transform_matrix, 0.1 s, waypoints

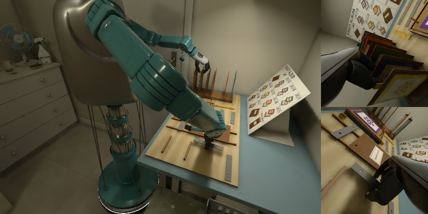R 399 -350 26, 0 0 -100, 67 74 0, 8, tips 18 30 106, 18 63 108, 6 43 66. L 575 155 182, 26 33 -91, -81 59 -2, 16, tips 15 -31 125, 21 -62 125, 4 -62 125. Base. Camera 82 -811 540, 18 83 -52, 98 -21 -1
right matrix: -0.741 0.672 -0.002 0.399 0.672 0.741 0.001 -0.350 0.002 -0.001 -1.000 0.026; gripper: 0.008; thumb: 0.018 0.030 0.106; index: 0.018 0.063 0.108; middle: 0.006 0.043 0.066
left matrix: -0.526 -0.809 0.263 0.575 -0.740 0.588 0.326 0.155 -0.418 -0.024 -0.908 0.182; gripper: 0.016; thumb: 0.015 -0.031 0.125; index: 0.021 -0.062 0.125; middle: 0.004 -0.062 0.125
base: 0.000 0.000 0.000

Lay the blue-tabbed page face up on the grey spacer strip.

right matrix: -0.752 0.660 -0.001 0.399 0.660 0.752 0.001 -0.350 0.002 0.000 -1.000 0.034; gripper: 0.000; thumb: 0.018 0.034 0.104; index: 0.019 0.058 0.106; middle: 0.006 0.044 0.063
left matrix: -0.527 -0.808 0.263 0.575 -0.737 0.589 0.333 0.155 -0.424 -0.019 -0.906 0.183; gripper: 0.015; thumb: 0.016 -0.031 0.124; middle: 0.005 -0.062 0.125
